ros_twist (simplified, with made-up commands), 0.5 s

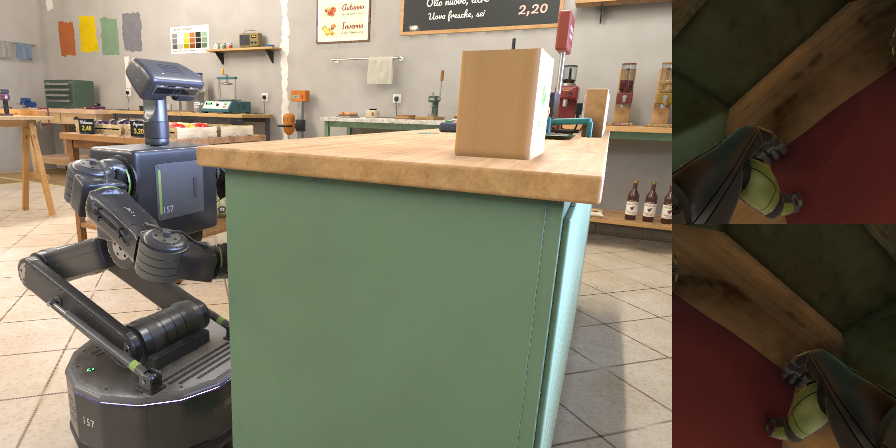R 597 -23 417, 0 1 -100, 100 0 0, 57, tips 15 10 125, 21 82 125, 4 83 125, -12 84 122, -28 86 110. L 598 216 416, 1 1 -100, -100 -1 -1, 57, tips 15 -11 124, 21 -83 125, 4 -83 125, -12 -83 122, -27 -85 109. Camera 1068 -929 948, -46 86 -23, 88 48 2

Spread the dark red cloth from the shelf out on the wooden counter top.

right_twist: {linear: {x: -0.014, y: 0.000, z: -0.001}, angular: {x: 0.00, y: 0.00, z: 0.00}}
right_gripper: {position: 0.022}
right_thumb: {thumb_x: 0.000, thumb_y: 0.036, thumb_z: 0.000}
right_index: {index_x: 0.000, index_y: -0.045, index_z: 0.000}
right_middle: {middle_x: 0.000, middle_y: -0.044, middle_z: 0.001}
right_ring: {ring_x: 0.000, ring_y: -0.043, ring_z: 0.000}
right_little: {little_x: 0.000, little_y: -0.040, little_z: 0.000}
left_twist: {linear: {x: -0.013, y: -0.002, z: 0.001}, angular: {x: 0.00, y: 0.00, z: 0.00}}
left_gripper: {position: 0.023}
left_thumb: {thumb_x: 0.000, thumb_y: -0.036, thumb_z: 0.000}
left_index: {index_x: 0.000, index_y: 0.042, index_z: 0.000}
left_middle: {middle_x: 0.000, middle_y: 0.042, middle_z: 0.000}
left_ring: {ring_x: 0.000, ring_y: 0.043, ring_z: 0.000}
left_little: {little_x: 0.000, little_y: 0.041, little_z: -0.001}
